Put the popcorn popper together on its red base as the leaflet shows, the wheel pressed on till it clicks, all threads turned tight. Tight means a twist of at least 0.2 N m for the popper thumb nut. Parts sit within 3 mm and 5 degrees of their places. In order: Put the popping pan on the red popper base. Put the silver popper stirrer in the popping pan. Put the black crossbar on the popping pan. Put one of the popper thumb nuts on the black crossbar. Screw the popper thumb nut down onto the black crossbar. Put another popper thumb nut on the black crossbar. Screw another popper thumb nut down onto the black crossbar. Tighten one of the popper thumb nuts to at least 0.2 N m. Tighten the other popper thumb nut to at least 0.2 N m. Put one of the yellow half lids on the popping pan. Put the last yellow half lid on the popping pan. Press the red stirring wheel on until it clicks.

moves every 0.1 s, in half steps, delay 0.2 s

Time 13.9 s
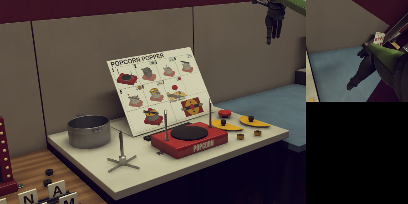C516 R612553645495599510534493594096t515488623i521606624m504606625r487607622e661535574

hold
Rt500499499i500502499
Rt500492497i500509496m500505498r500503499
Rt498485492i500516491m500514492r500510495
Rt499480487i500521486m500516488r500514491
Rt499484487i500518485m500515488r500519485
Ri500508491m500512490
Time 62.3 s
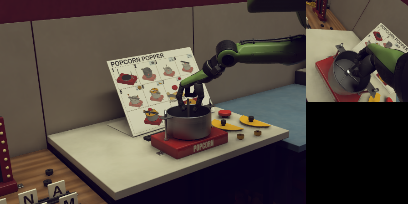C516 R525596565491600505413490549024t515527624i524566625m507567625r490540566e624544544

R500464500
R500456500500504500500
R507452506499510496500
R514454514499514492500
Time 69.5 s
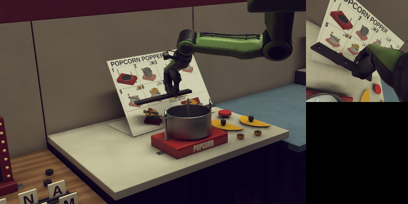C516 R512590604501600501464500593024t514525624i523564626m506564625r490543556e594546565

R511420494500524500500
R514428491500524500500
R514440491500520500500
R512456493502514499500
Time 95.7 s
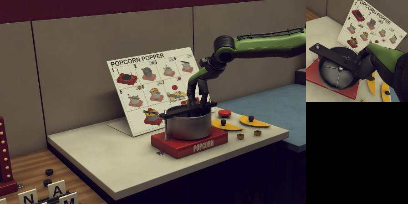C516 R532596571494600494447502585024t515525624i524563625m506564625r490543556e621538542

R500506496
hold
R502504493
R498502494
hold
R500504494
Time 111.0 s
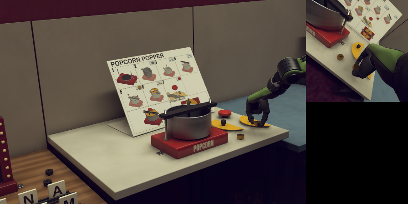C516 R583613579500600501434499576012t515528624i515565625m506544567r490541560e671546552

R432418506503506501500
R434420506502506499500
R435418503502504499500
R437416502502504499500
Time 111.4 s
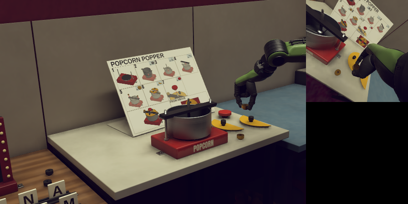C516 R572599580499600503439497579012t515528624i515565625m506544567r490541560e662546552

R439412502
R442412500500502500500
R446410499500502500500
R452406497
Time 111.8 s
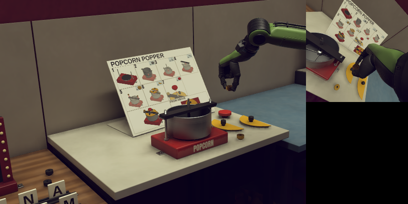C516 R557579581500600504441497581012t515528624i515565625m506544567r490541560e644541552

R457404495497502499500
R463404492
R469408492497500499500
R476418494498500501500
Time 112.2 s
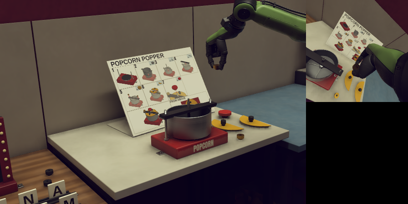C516 R548560580500600503442498581012t515528624i515565625m506544567r490541560e631535552

R485434495498502501500
R492456496
hold
R499496498
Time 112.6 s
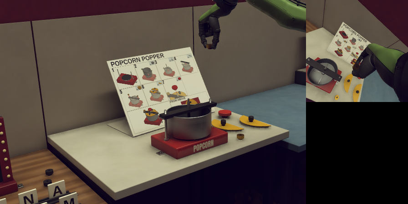C516 R543545579500600501442499582012t515528624i515565625m506544567r490541560e624530552

hold
hold
R500502500
R500510500500500500500e498510501
R500522500e498522501
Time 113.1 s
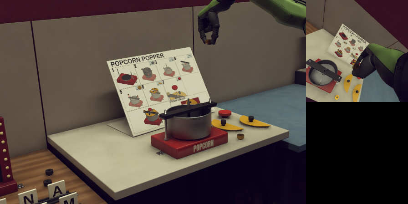C516 R543543578500600501442499582012t515528624i515565625m506544567r490541560e623529551

R500534500e498536501
R500544500e500542500
R500554500e504548499
R500552500e502546499
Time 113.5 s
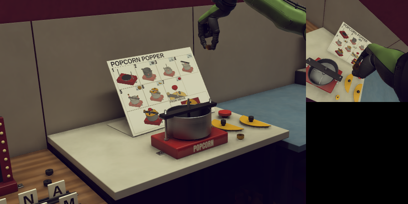C516 R543548578500600501442499582012t515528624i515565625m506544567r490541560e623533551

R499546498e500544500
R499540498e500542500
R499542498e500542500
R500540500e498542501
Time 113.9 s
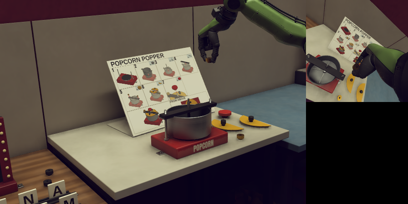C516 R543560578500600501442500582012t515528624i515565625m506544567r490541560e623545551

R500544500e500544500
R500540500e498542501
R502540499e500542500
R502540499e500542500
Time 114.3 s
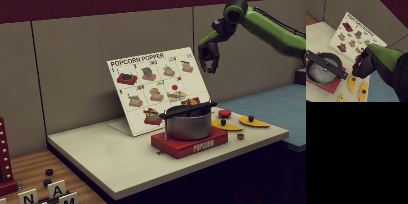C516 R543568578500600501442499582012t515528624i515565625m506544567r490541560e623552551

R500544500e500542500
R500540500e498542501
R499540498e498542501
R499542498e500542500
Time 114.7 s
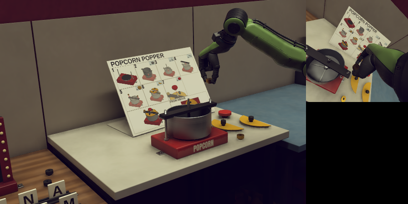C516 R543577578500600501442499582012t515528624i515565625m506544567r490541560e623561551

R500542500e500540500
R500534500e498538501
R500522500e494532502
hold
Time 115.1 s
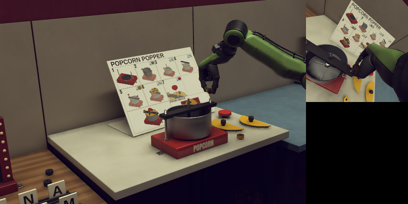C516 R543586578500600501442499582012t515528624i515565625m506544567r490541560e623572551

hold
R502500499
hold
hold
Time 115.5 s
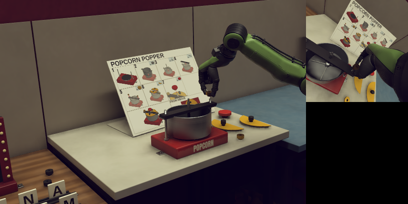C516 R543587578500600501442499582012t515528624i515565625m506544567r490541560e622574552

Rt499504499i501496499m500500501r500500501
R502502499
R502506499499502498500
R502508499
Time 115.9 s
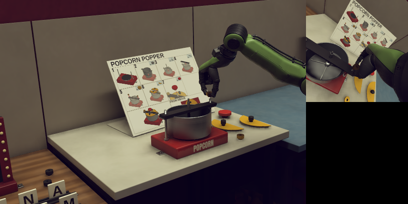C516 R543588578500600501442499582011t514528624i516565625m506544568r490541560e623574552

R499510498
R499512498
R500512500
R502510499501500502500t501504500
